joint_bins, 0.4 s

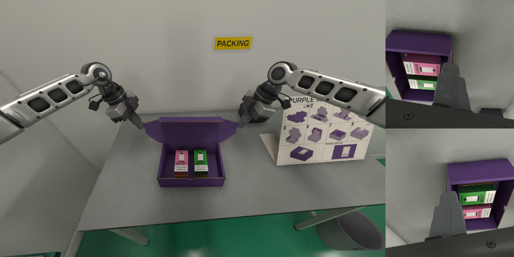R joints 80 45 -83 84 99 -77 118, 509 -184 197, 0 33 -94, -99 -14 -5, 0. L joints 69 46 -67 86 -90 85 -60, 503 199 198, 1 -33 -94, 99 -11 5, 0. Torso joints 486. Base. Head 0 45. Camera 121 0 562, 71 0 -71, 0 -100 0

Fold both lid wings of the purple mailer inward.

126 138 128 155 124 132 145 0 123 138 128 155 127 124 144 0 128 128 128 128 128 128
